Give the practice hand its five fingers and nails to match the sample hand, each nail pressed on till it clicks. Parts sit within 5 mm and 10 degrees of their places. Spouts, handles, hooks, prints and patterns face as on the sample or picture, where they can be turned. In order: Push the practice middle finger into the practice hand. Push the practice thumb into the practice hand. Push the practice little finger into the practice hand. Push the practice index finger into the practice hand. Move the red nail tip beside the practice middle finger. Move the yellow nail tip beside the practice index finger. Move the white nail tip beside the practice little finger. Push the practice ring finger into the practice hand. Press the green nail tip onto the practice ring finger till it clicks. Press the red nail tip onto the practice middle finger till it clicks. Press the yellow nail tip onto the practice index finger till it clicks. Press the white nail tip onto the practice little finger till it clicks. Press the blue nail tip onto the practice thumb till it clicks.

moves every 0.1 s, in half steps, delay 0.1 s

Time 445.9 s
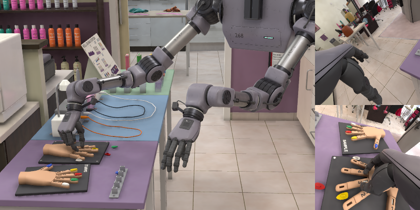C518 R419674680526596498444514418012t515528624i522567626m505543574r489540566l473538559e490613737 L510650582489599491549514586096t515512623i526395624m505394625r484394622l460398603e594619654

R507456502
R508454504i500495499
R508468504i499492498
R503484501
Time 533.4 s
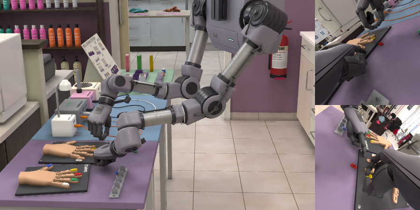C518 R442673691500600498455498411000t516538609i522555609m505543574r489540566l473537559e528634734 L449687651486596523574525437000t527417588i528378615m505459564r489463559l473463555e543625652

L511522503
hold
L509520503
hold
L509520503
L511522503
L511524503
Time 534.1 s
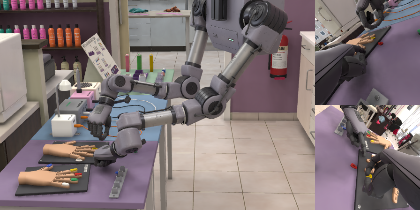C518 R442673691500600498455498411000t516538609i522555609m505543574r489540566l473537559e528634734 L449687651486596523574526438000t527417588i528376614m505459564r489463559l473463555e544625652

L513524502
L513524502
L511524503
hold
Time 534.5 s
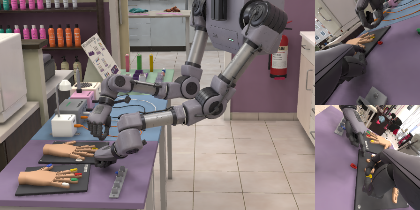C518 R442673691500600498455498411000t516538609i522555609m505543574r489540566l473537559e528634734 L450688651486596523574526438000t527417588i528374613m505459564r489463559l473463555e544625651

hold
L506512506
L502502508
L497496509
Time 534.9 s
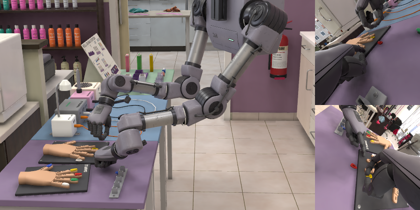C518 R442673691500600498455498411000t516538609i522555609m505543574r489540566l473537559e528634734 L449687651486596523574526438000t527417588i528376614m505459564r489463559l473463555e544625652

L495492510493500492500
L494486508
L494482508
L495470506
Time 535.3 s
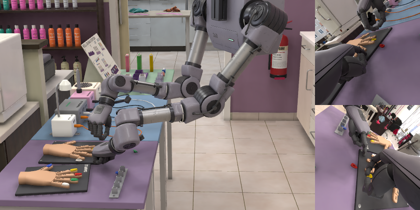C518 R442673691500600498455498411000t516538609i522555609m505543574r489540566l473537559e528634734 L448684652489597521575522437000t527417588i527387620m505459564r489463559l473463555e542624654

L498456501497500497500
L500446494
L504442486499496498500
L512448465499492496500
